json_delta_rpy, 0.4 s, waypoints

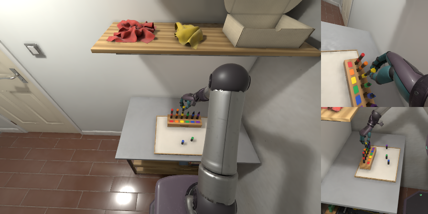R 610 7 191, 0 7 -100, 71 71 5, 8, tips 15 35 124, 24 60 125, 6 57 125, -10 43 56, -22 42 51. Base. Camera 21 156 868, 65 2 -76, 3 -100 0

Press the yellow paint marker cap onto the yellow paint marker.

{"arm": {"position": {"x": 0.2, "y": 0.4, "z": -24.0}, "grip": 0.00, "thumb": {"thumb_x": 1.2, "thumb_y": 11.4, "thumb_z": -3.8}, "index": {"index_x": -1.1, "index_y": -6.9, "index_z": -2.1}, "middle": {"middle_x": -0.4, "middle_y": -3.5, "middle_z": -1.4}, "ring": {"ring_x": -0.3, "ring_y": -0.6, "ring_z": 0.1}, "little": {"little_x": 0.4, "little_y": 0.0, "little_z": -0.1}}, "base": {"forward": -0.1, "left": 0.0, "turn_left": 0.0}}
